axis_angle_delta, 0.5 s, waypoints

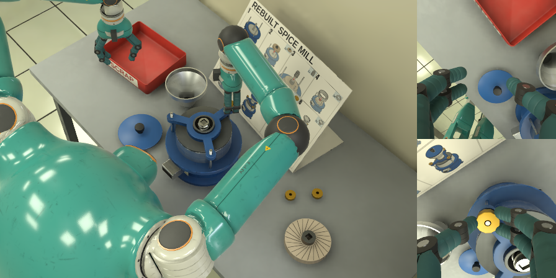R 517 -5 171, 0 0 -100, -72 -70 0, 19, tips 0 -19 145, 12 18 147, -12 18 146. L 441 317 203, 0 1 -100, 66 -76 -1, 48, tips 0 33 146, 12 -32 146, -12 -32 146. Base. Camera -293 -529 1382, 46 34 -82, 60 -80 1

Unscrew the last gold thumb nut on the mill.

right position: 0.0 0.0 0.1; rotation: 0.00 0.00 -1.00 35.5; gripper: 3.0; thumb: 0.0 -0.5 0.0; index: 0.0 0.6 0.0; middle: 0.0 0.5 0.0
left position: 0.0 0.0 0.0; gripper: 4.9; thumb: 0.0 0.0 0.0; index: 0.0 0.0 0.0; middle: 0.0 0.0 0.0
base: 0.0 0.0 0.0
